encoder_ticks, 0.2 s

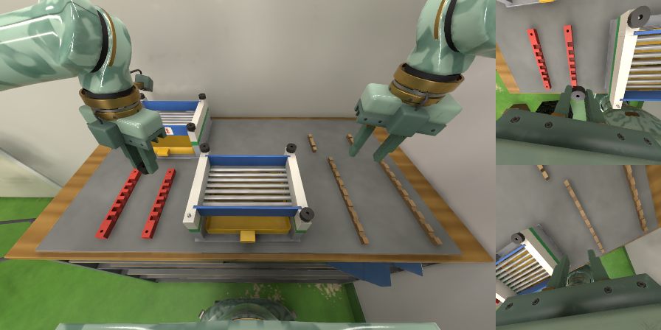R joints 129 57 -98 122 150 -117 122, 416 -240 218, 0 0 -100, -31 -95 0, 36. L joints 116 49 -88 121 156 -130 104, 403 213 195, -10 11 -99, -30 -95 -8, 25. Torso joints 247. Base. Head 0 50. Camera 183 0 456, 64 0 -77, 0 -100 0
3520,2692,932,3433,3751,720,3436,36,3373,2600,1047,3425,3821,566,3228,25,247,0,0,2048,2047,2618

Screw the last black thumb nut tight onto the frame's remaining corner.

3520,2693,932,3433,3751,720,3435,36,3373,2494,1052,3466,3866,564,3162,19,247,0,0,2048,2047,2618
